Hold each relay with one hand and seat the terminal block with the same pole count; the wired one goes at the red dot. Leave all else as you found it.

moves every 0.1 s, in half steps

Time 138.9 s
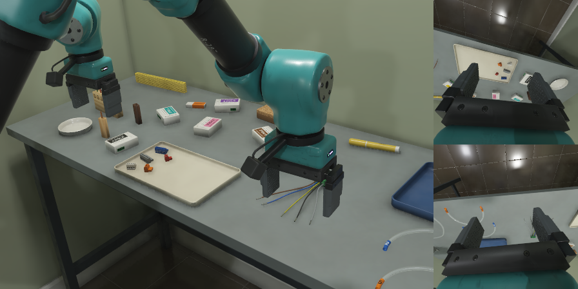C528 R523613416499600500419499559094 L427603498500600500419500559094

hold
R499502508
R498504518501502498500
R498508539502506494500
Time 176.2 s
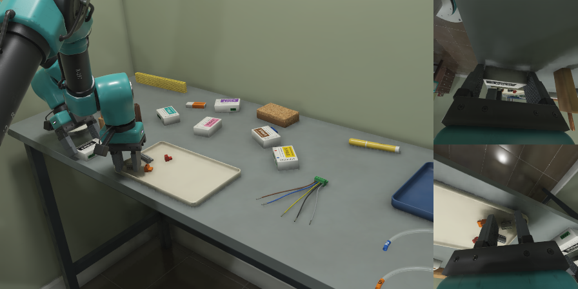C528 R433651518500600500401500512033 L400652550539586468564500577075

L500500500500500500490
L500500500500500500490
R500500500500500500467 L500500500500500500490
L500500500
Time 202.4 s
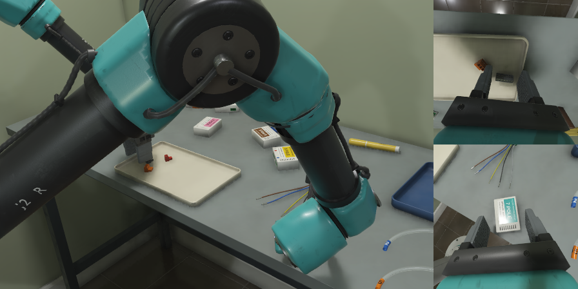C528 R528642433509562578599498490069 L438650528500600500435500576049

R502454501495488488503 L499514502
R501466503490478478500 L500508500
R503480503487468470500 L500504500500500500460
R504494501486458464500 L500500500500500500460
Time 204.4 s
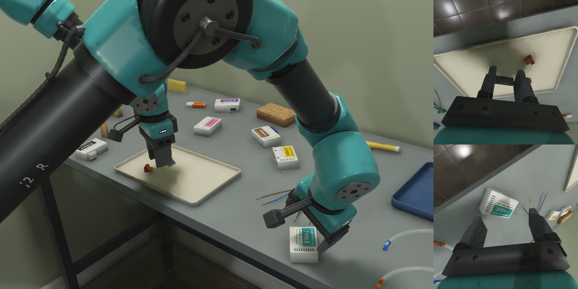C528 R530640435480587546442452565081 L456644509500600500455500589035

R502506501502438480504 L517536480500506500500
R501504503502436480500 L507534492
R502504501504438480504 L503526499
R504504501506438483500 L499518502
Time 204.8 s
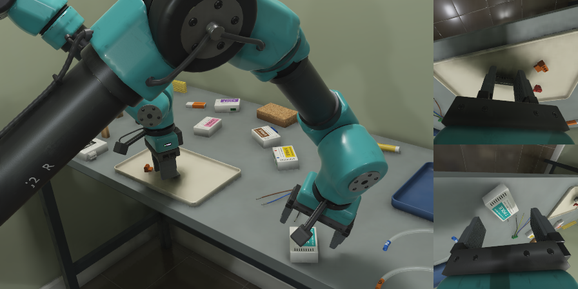C528 R531641436474589538414461533086 L457651508500600500456500590035

R504504501507436485500 L500510500
R501504503508436488500
R501504503508436488500 L500502500500500500512
R501504503510436489500
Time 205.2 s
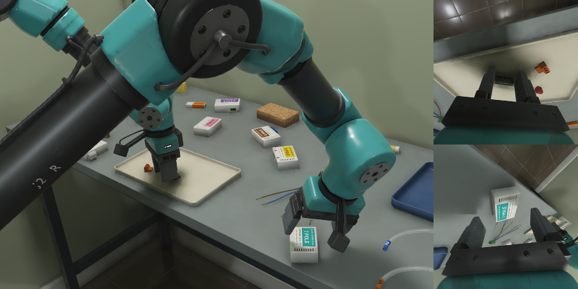C528 R531642436467590529406470486086 L457652508500600500456500590039

R503504503512436489504
R502504501513436492500
R504504501515436494500
R502504501514436496500 L500502500
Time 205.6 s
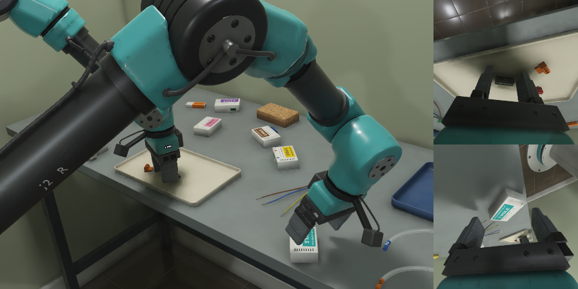C528 R532643436460589519426481435090 L457652508500600500456500590047

R502502501516436497500 L500506500
R501502503517436499500 L498508499
R503504503516438501504 L498508499
R503504503516444501500
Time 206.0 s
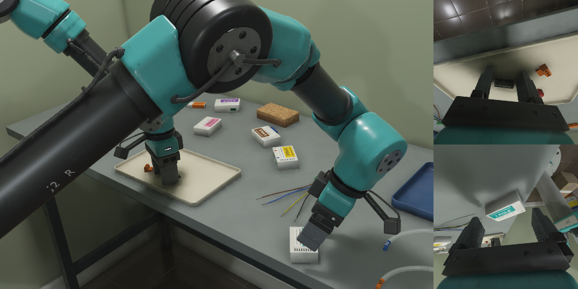C528 R532643437454588511460490409091 L457653508500600500456500590047

R502502501516452501500 L500502500
R500502500512466502500
R500502500508476502500
hold
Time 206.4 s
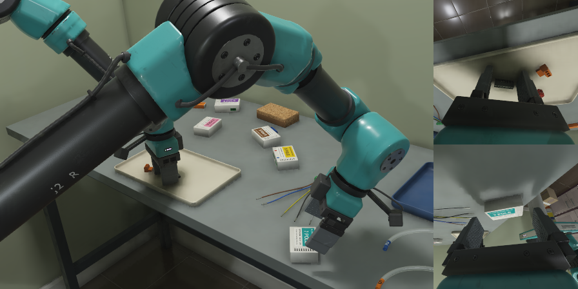C528 R533643437450587506488500401094 L457654508500600500456500590047

hold
R500500500500500500500
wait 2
R500504500 L502502501
R499510502
R499518502 L502504501
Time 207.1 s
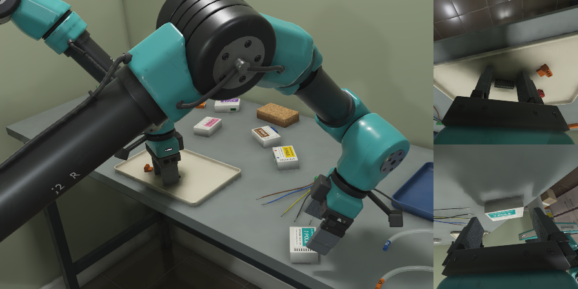C528 R533644437450587506488500401094 L457654508500600500456500590047

R498524499
R498528499
R499526502 L500500500500502500460
R499520502 L500500500500502500460
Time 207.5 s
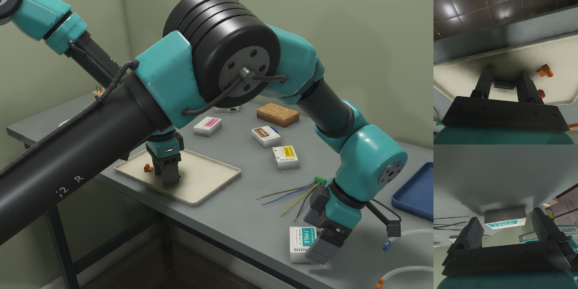C528 R532649437450587506488500401094 L457654508500600500456500590047

R500514500 L500500500500500500460
L500500500500500500464
hold
R500498500500498500460
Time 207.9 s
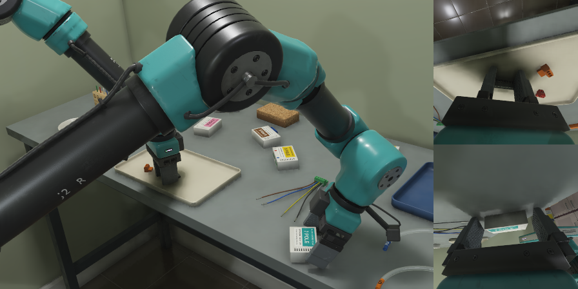C528 R532652437450587506488500401094 L457654508500600500457500590035

R500500500500498500460
R500500500500500500460
R500500500500500500460
R500500500500500500460
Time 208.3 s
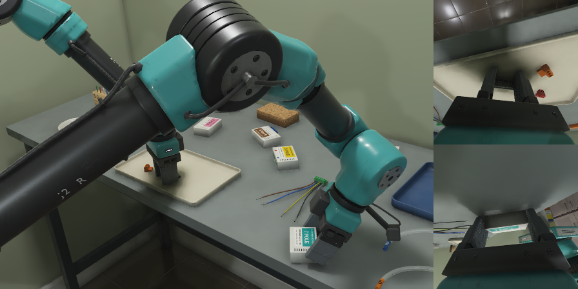C528 R532652437450587505489500401075 L457654508500600500457500590035

R500500500500500500490
R500500500500500500490
R500500500500500500490 L500494500
L500486500
L501472498
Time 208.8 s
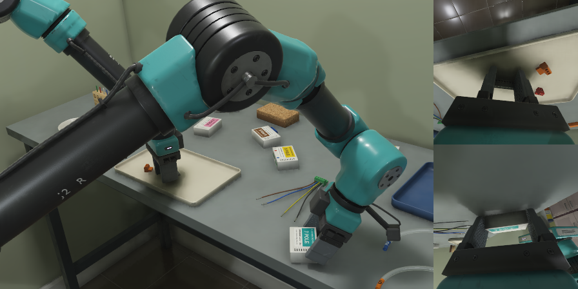C528 R532652437450587505489500401074 L457653508500600500457500590035

L504464493
L516464478500506500500
L529472461500510500500
L542482442500514500500
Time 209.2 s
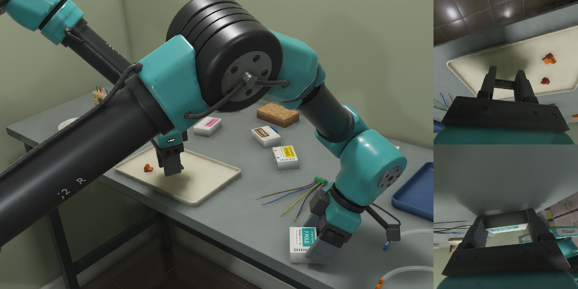C528 R532652437450587505489500401074 L462645502500600500461500592035

L554492425500520500500
L562500413500522500500
L565502410498522499500
L565504410498522499500
